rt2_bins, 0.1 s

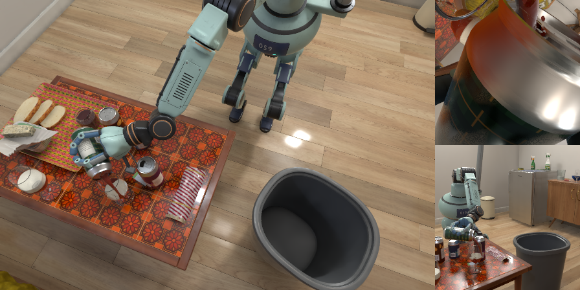R 760 -387 695, 62 -76 -19, 22 -7 97, 27, tips 0 -37 145, 7 9 139, -10 14 141. Camera 901 53 1338, -43 -13 -89, -33 94 3

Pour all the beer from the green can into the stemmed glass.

0 128 128 128 126 129 128 232 128 128 128 128 128 128 128 128 128
